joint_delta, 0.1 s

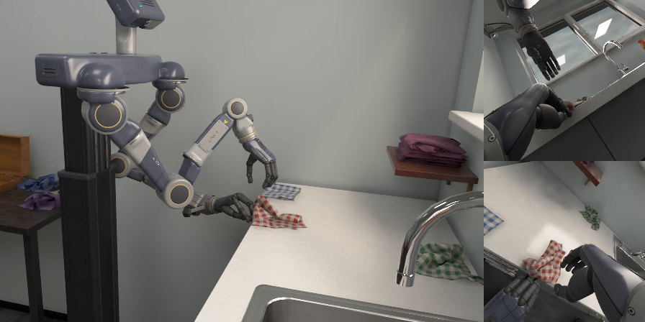R joints -41 43 -3 94 -20 -114 32, 441 66 1042, -14 0 -99, 99 0 -14, 35, tips 15 22 124, 21 72 125, 4 72 125, -13 72 121, -28 74 109. L joints 25 -31 -18 92 134 -46 -148, 413 75 909, 84 -31 -44, -41 15 -90, 0, tips 12 -50 122, 21 -46 124, 3 -54 124, -12 -48 119, -28 -49 109. Torso joints 646. Base. Camera 689 -1188 1442, -23 94 -25, 97 25 5

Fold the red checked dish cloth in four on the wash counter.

R501500500499500501500500t500500500i500500500m500500500r500499500l500499501 L500506496502498507504500t508469481i497519490m502510496r500501500l500499500 B500500500
